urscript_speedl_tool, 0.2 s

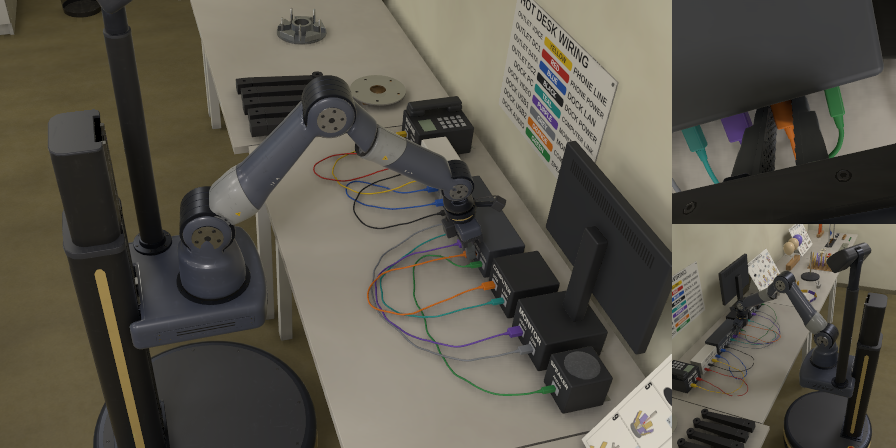R 333 1241 1367, 26 96 7, 25 0 -97, 16. Base. Camera 1280, 1 65 76, 100 -2 0

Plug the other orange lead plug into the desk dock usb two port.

speedl(in_tool([-0.003, -0.001, -0.004, 0.00, -0.04, 0.04]), a=5)
rq_move(183)
set_base([0.000, 0.000, 0.00])
